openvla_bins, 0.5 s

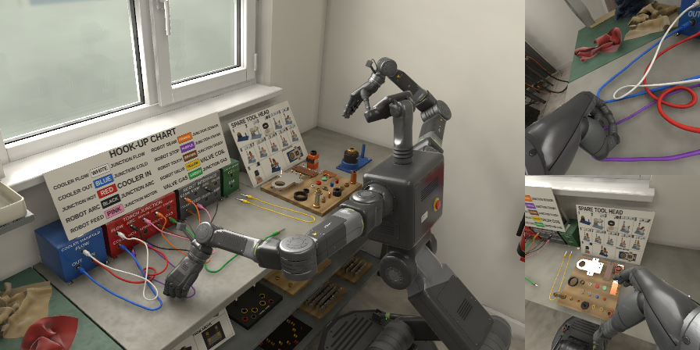R 392 -258 1869, -17 97 -16, -71 -1 71, 96, tips 15 -12 123, 21 106 124, 4 106 125, -13 107 122, -28 104 102. L -268 365 1384, -20 79 58, 59 -37 72, 0, tips 18 -39 107, 19 -51 108, 7 -44 66, -10 -40 58, -21 -40 53. Base. Camera 974, 2 -88 -47

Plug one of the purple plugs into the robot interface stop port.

128 128 128 128 128 128 255 128 128 128 128 128 128 128 128 128 128 128 128 128 128 128 154 126 131 128 121 125 0 128 128 128 128 128 128 128 127 126 127 127 127 128 127 127 128 128 128
